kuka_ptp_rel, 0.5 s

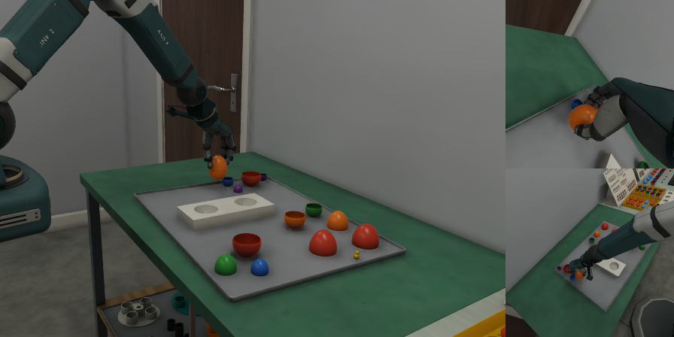R joints -9 35 103 5 0, 655 109 91, 0 0 -100, 99 16 0, 41, tips 15 18 124, 24 73 125, 6 74 125. Torso joints 599. Base. Camera -110 -878 440, 65 71 -28, 75 -67 3

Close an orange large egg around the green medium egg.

PTP_REL {A1 2.44, A2 10.46, A3 -21.35, A4 10.86, A5 -0.06}
GRIP(25.8)
